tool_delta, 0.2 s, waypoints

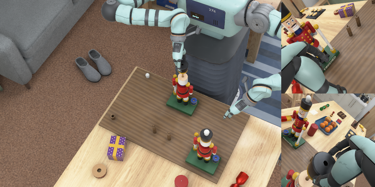R 53 1403 980, 19 98 -8, -38 0 -92, 28, tips 12 12 104, 13 66 105, 5 38 53. L 257 1573 829, -16 97 20, 76 0 64, 41, tips 12 -3 105, 13 -76 106, 6 -36 62. Base. Camera 1755, -8 85 52, 100 9 0

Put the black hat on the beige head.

R500499504501500500485t501513499i501487498m500499501 L500499500t500500500i500500500m500500500 B500500500
